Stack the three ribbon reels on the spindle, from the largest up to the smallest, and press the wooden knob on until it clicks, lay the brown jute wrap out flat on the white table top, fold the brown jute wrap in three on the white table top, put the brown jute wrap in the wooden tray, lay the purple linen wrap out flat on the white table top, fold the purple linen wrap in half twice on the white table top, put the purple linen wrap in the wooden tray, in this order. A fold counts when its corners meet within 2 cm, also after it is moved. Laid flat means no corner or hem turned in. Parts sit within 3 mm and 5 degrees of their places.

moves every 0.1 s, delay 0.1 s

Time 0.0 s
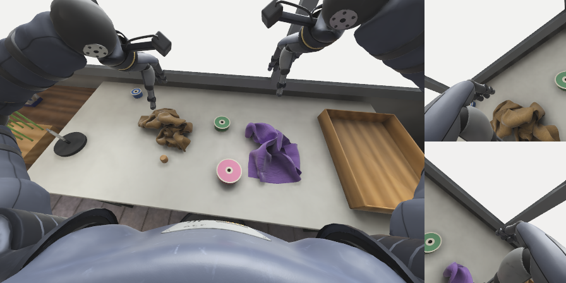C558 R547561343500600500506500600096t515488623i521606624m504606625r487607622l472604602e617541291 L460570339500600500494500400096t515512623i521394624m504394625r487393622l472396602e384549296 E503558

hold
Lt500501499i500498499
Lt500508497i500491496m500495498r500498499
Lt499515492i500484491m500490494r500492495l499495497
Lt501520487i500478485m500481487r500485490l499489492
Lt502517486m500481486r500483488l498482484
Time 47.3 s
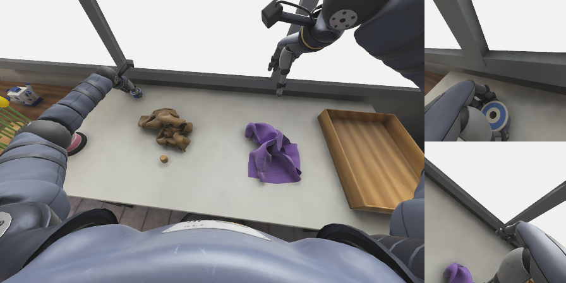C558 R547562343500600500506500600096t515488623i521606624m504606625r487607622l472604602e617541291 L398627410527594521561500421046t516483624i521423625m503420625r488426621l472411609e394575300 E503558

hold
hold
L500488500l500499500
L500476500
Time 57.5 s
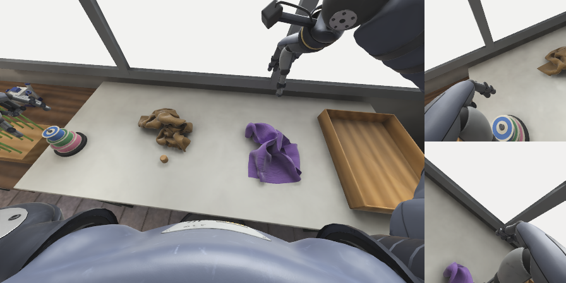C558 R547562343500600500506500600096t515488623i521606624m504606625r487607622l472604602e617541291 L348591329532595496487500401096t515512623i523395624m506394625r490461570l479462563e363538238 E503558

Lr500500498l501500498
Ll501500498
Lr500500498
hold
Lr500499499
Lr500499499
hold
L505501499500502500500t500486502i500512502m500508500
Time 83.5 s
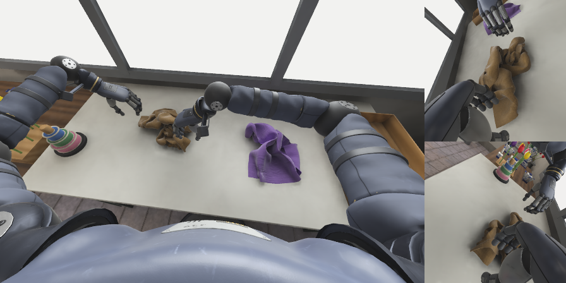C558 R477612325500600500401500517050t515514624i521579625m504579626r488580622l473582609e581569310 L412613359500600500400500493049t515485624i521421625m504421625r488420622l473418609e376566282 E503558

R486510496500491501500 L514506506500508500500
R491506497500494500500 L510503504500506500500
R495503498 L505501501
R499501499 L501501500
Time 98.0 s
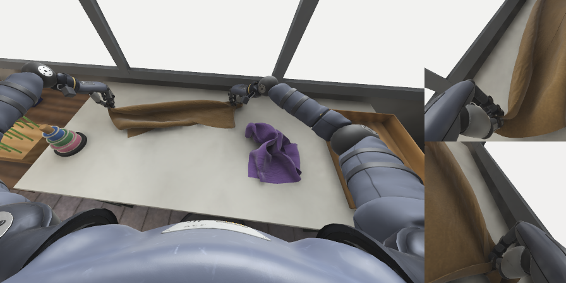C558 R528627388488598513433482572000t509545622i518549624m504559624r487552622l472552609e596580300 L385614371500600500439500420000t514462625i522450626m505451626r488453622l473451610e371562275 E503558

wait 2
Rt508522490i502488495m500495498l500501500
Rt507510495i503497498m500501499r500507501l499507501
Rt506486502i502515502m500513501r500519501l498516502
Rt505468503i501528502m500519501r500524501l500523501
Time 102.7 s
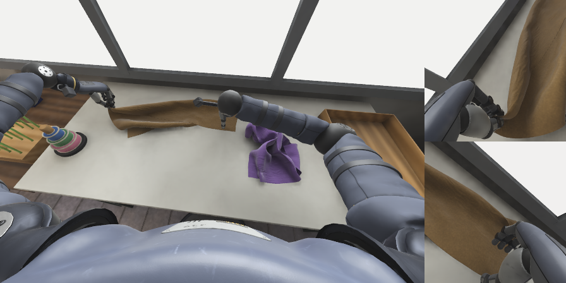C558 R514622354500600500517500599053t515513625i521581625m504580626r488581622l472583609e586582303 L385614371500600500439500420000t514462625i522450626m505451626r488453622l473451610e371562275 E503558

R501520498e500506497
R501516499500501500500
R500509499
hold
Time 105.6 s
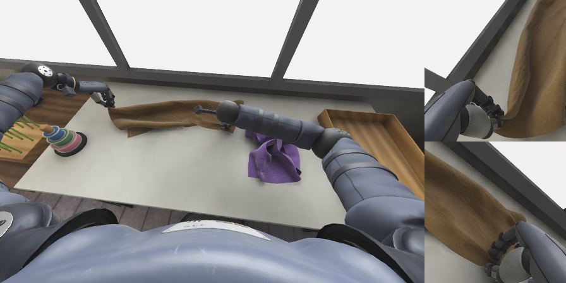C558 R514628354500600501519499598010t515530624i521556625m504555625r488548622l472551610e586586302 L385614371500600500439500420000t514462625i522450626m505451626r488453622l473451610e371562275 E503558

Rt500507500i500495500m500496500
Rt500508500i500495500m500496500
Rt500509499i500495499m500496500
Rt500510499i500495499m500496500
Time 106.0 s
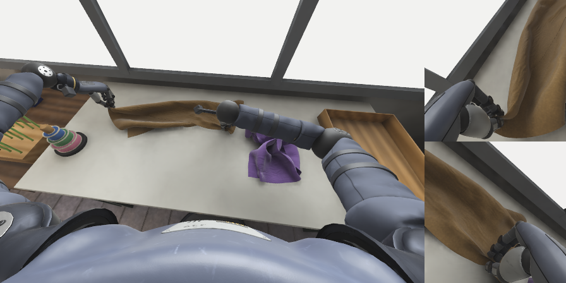C558 R514628354500600500519500598003t515533625i521551626m504550625r488547621l473549610e586586302 L385614371500600500439500420000t514462625i522450626m505451626r488453622l473451610e371562276 E503558

Rt501508499i500497499m500499500
Rt502516495i499493497m500498498
Rt503528490i499487495m500494497
Rt504535484i498483492m501491495
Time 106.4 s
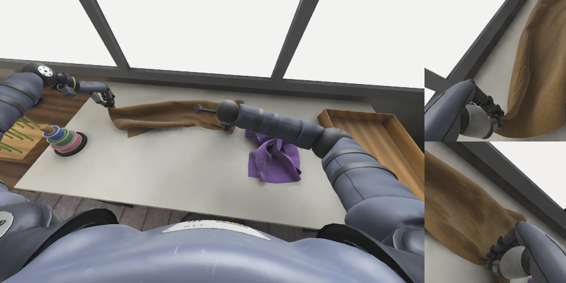C558 R514628354500600500519500598000t515536626i521550625m504550625r488547621l473549610e586586302 L385614371500600500439500420000t514462625i522450626m505451626r488453622l473451610e371562276 E503558

Rm501491496
Ri497483492
hold
Ri497483492
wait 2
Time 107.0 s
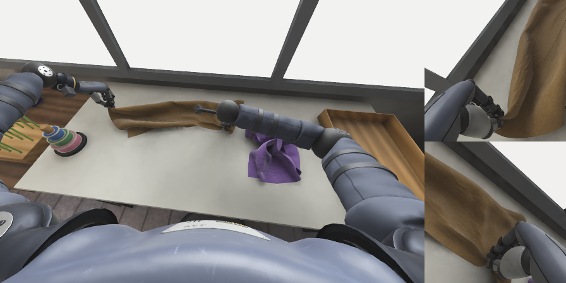C558 R514628354500600500519500598000t515537625i521550625m504549625r488547621l473549610e586586302 L385614371500600500439500420000t514462625i522450626m505451626r488453622l473451610e371562275 E503558

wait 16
R501503500
R501491500
R501476500
R501469500
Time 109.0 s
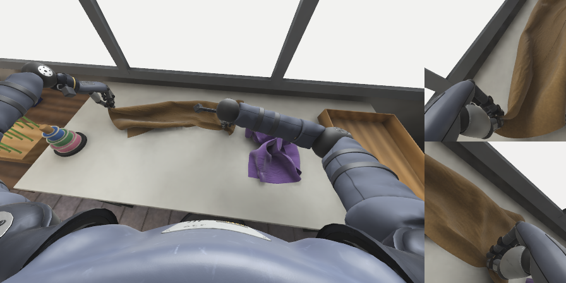C558 R514625353500600500519500598000t515538625i522550626m504549625r488547621l473549610e586585302 L385614371500600500439500420000t514462625i522450626m505451626r488453622l473451610e371562275 E503558

R500472499
R500483499
hold
hold
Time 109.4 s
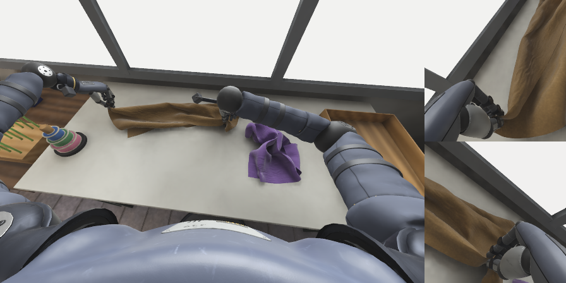C558 R515616353500600500519500598000t515538625i522550626m504549625r488547621l473549610e586581304 L385614371500600500439500420000t514462625i522450626m505451626r488453622l473451610e371562275 E503558

hold
hold
hold
hold
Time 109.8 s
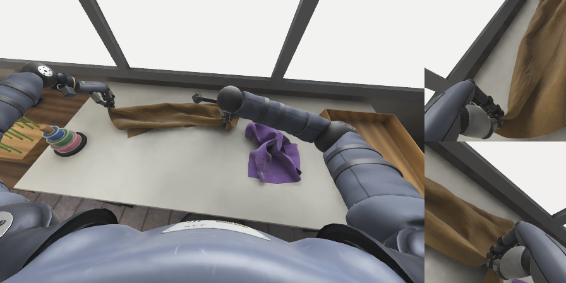C558 R515616353500600500519500598000t515538625i522550626m504549625r488547621l473549610e586581304 L385614371500600500439500420000t514462625i522450626m505451626r488453622l473451610e371562275 E503558

hold
R502486504502497500500e505489503 L501486504502496499500
R505470508505495500500 L503471508505493498500
R508458511507493500500 L504459510507490497500
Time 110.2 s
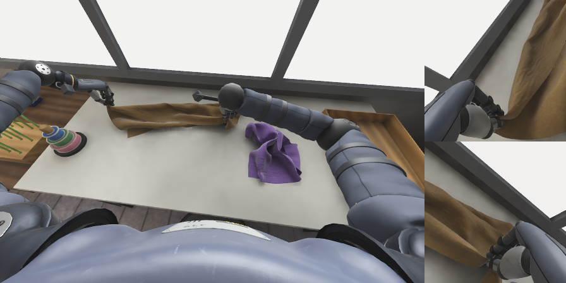C558 R515611355500600502517498599000t515538625i522550625m504549625r488547621l473549610e587579304 L385610372501600502443502418000t514462625i522450626m505451626r488453622l473451610e371561274 E503558

R508453512508492499500 L505455511507489496500
R509451514508492499500 L504453513507488496500
R509452515508492500500e511474502 L505454515507488496500
R509453517509492500500 L505455517508488496500
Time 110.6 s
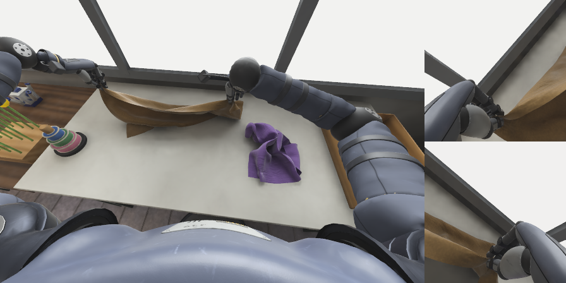C558 R519591361501599514505486599000t514538625i522550625m504549625r488547621l473549610e592570306 L387590378505599513458514410000t514462625i522450626m505451625r488453622l473451610e369557273 E503558

R509454519509492499500 L505455519508488496500e502490507
R509456522510497499500 L504456522509490497500
R508457525511503500500 L504457525510492498500
R507459528511506500500 L504460528510493498500
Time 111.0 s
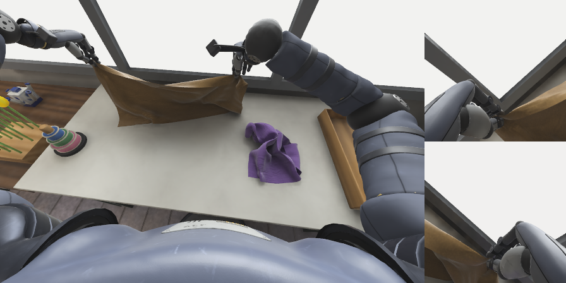C558 R523571370500596528498472596000t514538625i522550625m504549625r488547621l473549610e595560307 L389570388507596527474528408000t514462625i522450626m505452625r488453622l473451610e370553276 E503558

R508460530510507500500e492480506 L504461530511493498500
R508462531511507499500e491479506 L504462531511493498500
R508465530511506499500 L504464530510494498500
R506472524509505500500 L503471525509495498500
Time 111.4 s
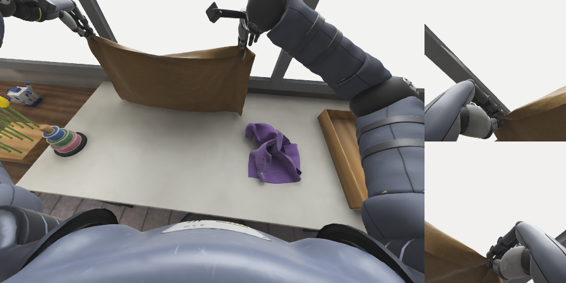C558 R526553384505590543507457590000t514538625i522550625m504549625r488547621l473549610e592551309 L391553402507590542484543411000t514462625i522450626m505452625r488453622l473451610e375551286 E503558

R505479517506504500500 L502480518506496499500
R502489509 L501489509503498500500
R501496502502501500500
L500500499501500500500
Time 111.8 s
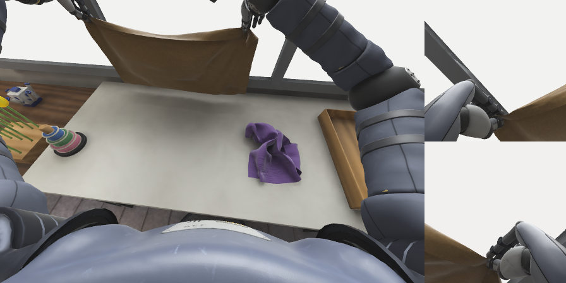C558 R528545391507587549511451586000t514538625i522550625m504549625r488547621l473549610e588547311 L391545409506587549489549414000t514462625i522450626m505452625r488453622l473451610e380548292 E503558

hold
hold
hold
R500500500
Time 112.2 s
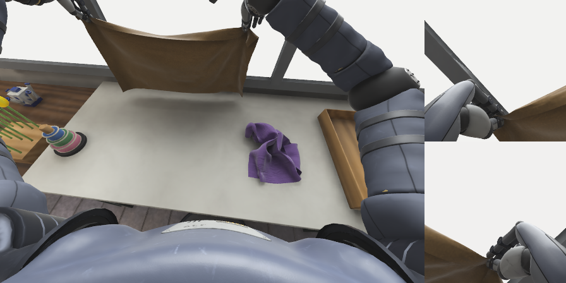C558 R528545391507587550511450586000t514538625i522550625m504549625r488547621l473549610e588548311 L391545408506587550489550414000t514462625i522450626m505452625r488453622l473451610e380549292 E503558

hold
hold
hold
hold
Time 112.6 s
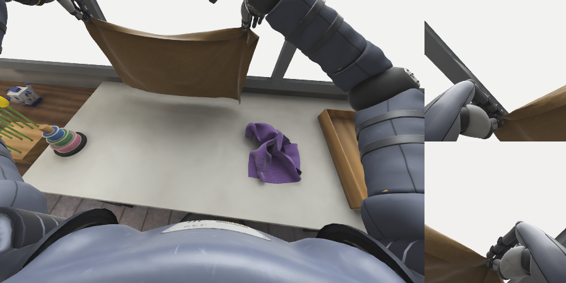C558 R528546391507587550511450586000t514538625i522550625m504549625r488547621l473549610e588548311 L392545408506587550489550414000t514462625i522450626m505452625r488453622l473451610e380549292 E503558

hold
hold
hold
hold
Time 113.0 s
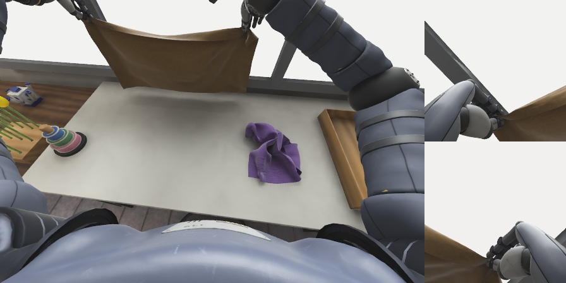C558 R528546391507587550511450586000t514538625i522550625m504549625r488547621l473549610e588548311 L391545408506587550489550414000t514462625i522450626m505452625r488453622l473451610e380549292 E503558

hold
hold
hold
hold
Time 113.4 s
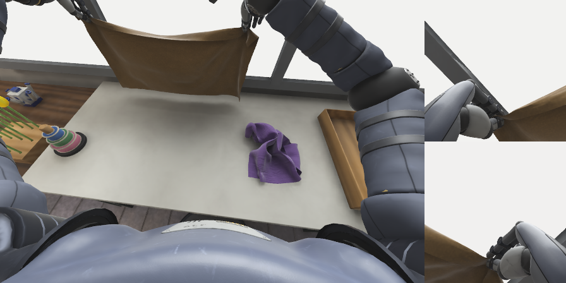C558 R528546391507587550511450586000t514538625i522550625m504549625r488547621l473549610e588548311 L391545408506587550489550414000t514462625i522450626m505452625r488453622l473451610e380549292 E503558

hold
hold
hold
hold
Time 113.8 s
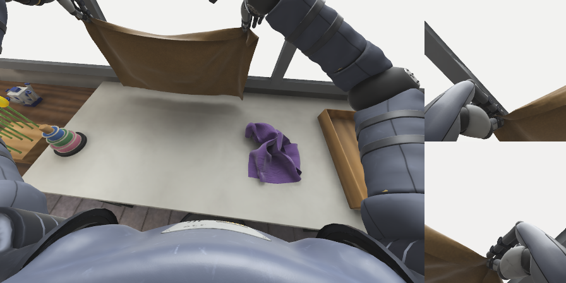C558 R528546391507587550511450586000t514538625i522550625m504549625r488547621l473549610e588548311 L391545408506587550489550414000t514462625i522450626m505452625r488453622l473451610e380549292 E503558

hold
hold
hold
hold
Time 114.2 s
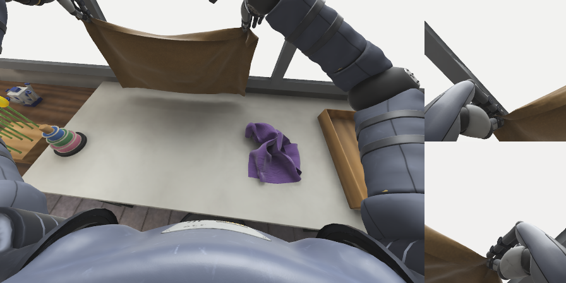C558 R528546391507587550511450586000t514538625i522550625m504549625r488547621l473549610e588548311 L391545408506587550489550414000t514462625i522450626m505452625r488453622l473451610e380549292 E503558

R496512490496500501500 L496511491496500500500
R492524480491500501500 L492524480491500501500
R490531472489500501500 L490531472489500501500
R490532467489500501500e501511499 L490532467489500501500
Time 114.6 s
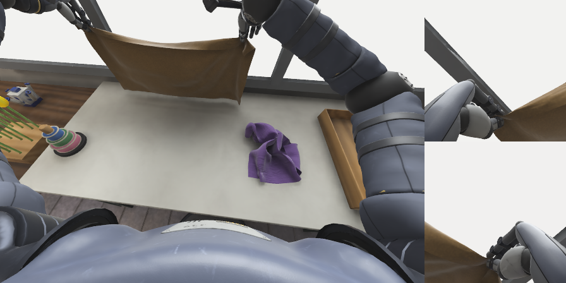C558 R526553385506591542512458590000t514538625i522550625m504549625r488547621l473549610e588550311 L389552402505591542488542410000t514462625i522450626m505452625r488453622l473451610e378550289 E503558

R493532464489500501500e505512497 L492532464489500502500
R495531462490500502500e507512496 L494531462490500502500
R496532462491499501500e508516495 L495532462491501501500
R495534463492497500500 L495533463492503501500
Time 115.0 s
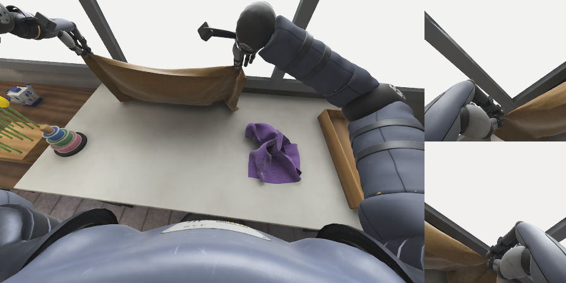C558 R523568368504596528512472595000t514538625i522550625m504549625r488547621l473549610e590556309 L386567386503596528488528405000t514462625i522450626m505452625r488453622l473451610e370552277 E503558

R495534465493497500500 L496534464493503501500
R496534465493497500500 L496535464494503501500
R496535464493497500500 L496534464494504501500
R495535464494497501500 L495534465494503501500
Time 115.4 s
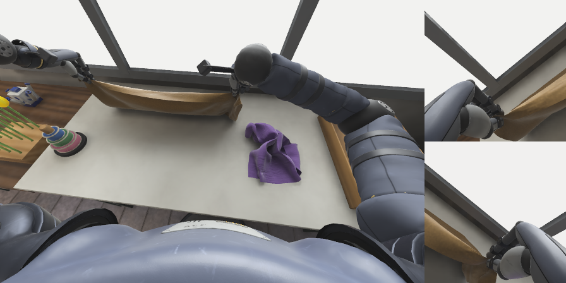C558 R520583352502598518508482598000t514538625i522550626m504549625r488547621l473549610e593565307 L384583370502598518483518403000t514462625i522450626m505452625r488453622l473451610e365551262 E503558

R495535465494497501500e505518492 L495535465494503500500
R496535465493497500500 L495535465494503501500
R496534465493497500500 L496535464494503501500
R496534464494497500500 L496535464493503501500
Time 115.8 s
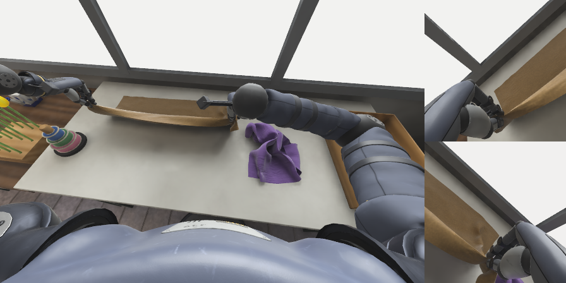C558 R518599336501600509503491600000t514538625i522550626m504549625r488547621l473549610e595573303 L382598354501600509478509403000t514462625i522450626m505451626r488453622l473451610e363547249 E503558

R495534463494497500500 L495533463493503501500
R495532462493496500500 L495531462494504501500
R495527459493495500500e499516491 L495527460494505502500e501491479
R495522460493494500500e499514492 L495523460494506502500
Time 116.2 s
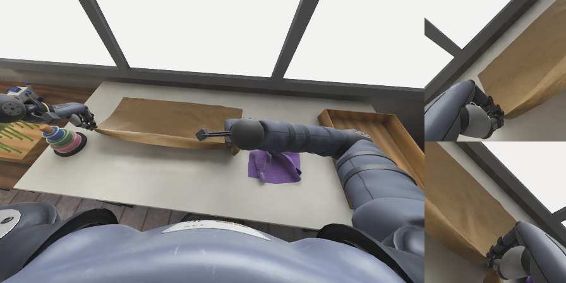C558 R516613319501600499497501600000t514538625i522550626m504549626r488547621l473549610e595583298 L379613336499600499473499404000t514462625i522450626m505451626r488453622l473451610e363542240 E503558

R496520472494494500500e502511493 L497520472494507501500
R498520488494494500500t504531486 L499520488494506501500
R500519504495494499500 L501519504495506502500
R502517513496494499500 L502516513496506502500
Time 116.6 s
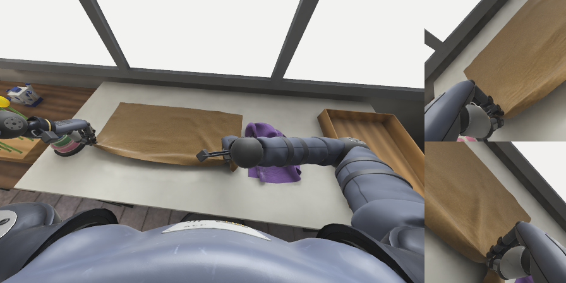C558 R515622309501600490488510599000t514539625i522550626m504549626r488547621l473549610e596588295 L378622327497600491464491407000t514462625i522450626m505451626r488453622l473451610e363540236 E503558

R502514516497495500500 L502513516497505501500
R502511515497496500500m500491495 L502511515498503501500
R502506509 L502507509499502501500
R501502504
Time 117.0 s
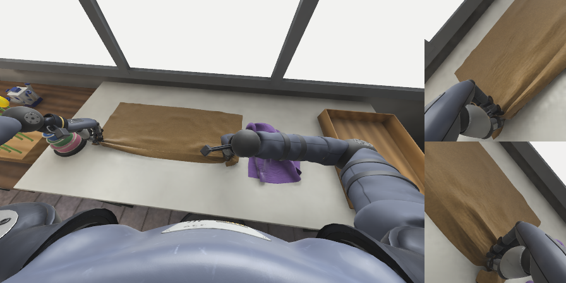C558 R515628315503599486482515597000t514539625i522550626m503549626r488547621l473549610e599588293 L379628333494599488458486410000t514462625i522450626m505451626r488453622l473451610e362546245 E503558

hold
hold
hold
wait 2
Rm503492496 Lr500499500l499499500
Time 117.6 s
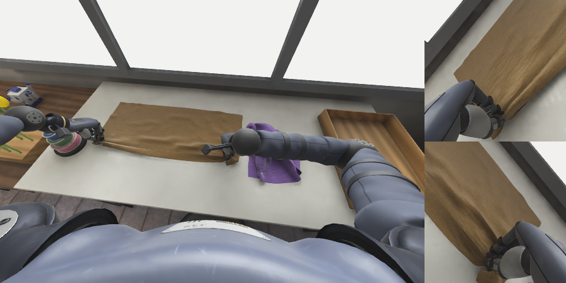C558 R515628315503599486481515597000t514539625i522550626m502548625r488547621l473549610e599587293 L379628333494599488458486410000t514462625i522450626m505451626r488453622l473451610e362546246 E503558

Rt503519492i499492496m502499498r499507502l498506501 Lt503481492i498507497m499501498r499493501l499495500
Rt501497498i500513501m501515500r499515501l497515501 Lt501503499i499487502m499484501r499481501l497480501
Rt500481500i500522500m500524500r499523501l499528500 Lt501518500i500477501m499478501r500474500l499475501
Rt501476500i499521500m500521500r500519500l501522499 Lt502521500i500476500m500476499r500478500l501480500
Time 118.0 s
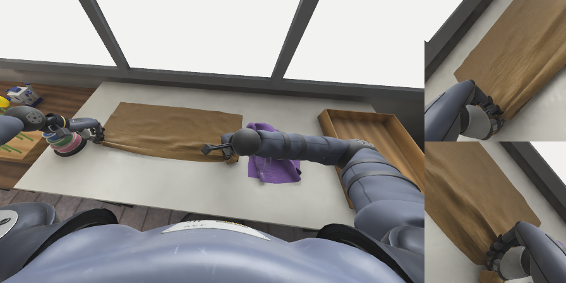C558 R515628315503599486482514597000t514540623i522555625m504556625r487557622l471558611e599587293 L379628333494599488458486410002t514462624i521447626m504443626r487442623l470440610e362546246 E503558

Rt500480501i499523499m500515500r501510499 Li500477498m500485499r501489499
R500502500500500500500t500492500i498519499m500510500r501508499l502505499 Lt500508500i500482496m500493499r501495499l502494499
Ri499516499m500508500 Lt500502500i500487496m500499500
Rl500501500
